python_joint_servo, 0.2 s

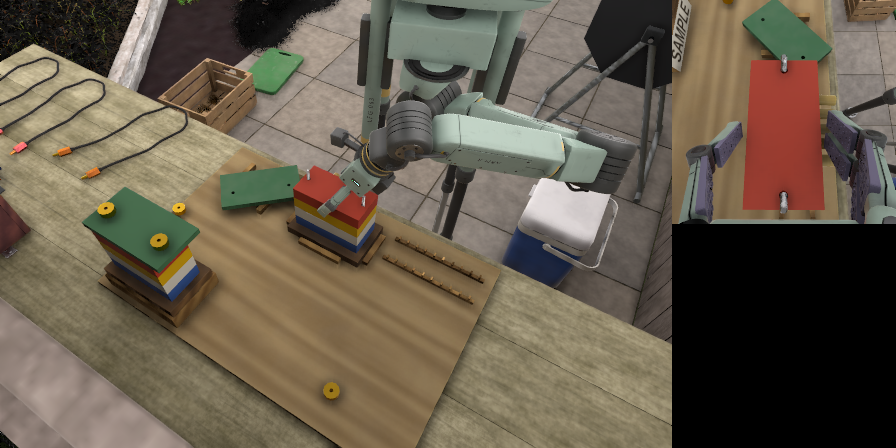R joints -62 99 61 132 47 80 34, 494 -143 142, -17 -47 -87, -94 34 0, 90. Torso joints 617. Base. Camera 1076 -22 824, -59 -13 -80, -21 98 0
arm.servo_j([-1.086, 1.733, 1.064, 2.300, 0.812, 1.389, 0.593])
arm.gripper.move(0.090)
torso.move(0.617)
base.move(0.000, 0.000, 0.000)

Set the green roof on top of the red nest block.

arm.servo_j([-1.085, 1.733, 1.062, 2.298, 0.810, 1.390, 0.593])
